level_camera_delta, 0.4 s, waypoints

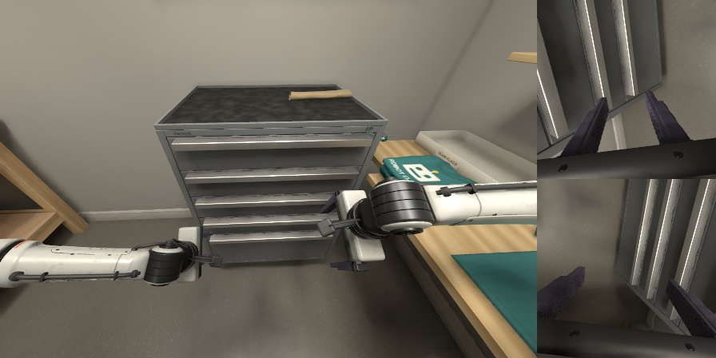R 166 423 269, -5 91 40, -5 -41 91, 127. L -204 559 322, 0 79 61, 5 61 -79, 57. Base. Head -3 40. Camera 1176, 0 64 77, 100 0 0

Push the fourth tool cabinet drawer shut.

R500500500 L500450466489500500533
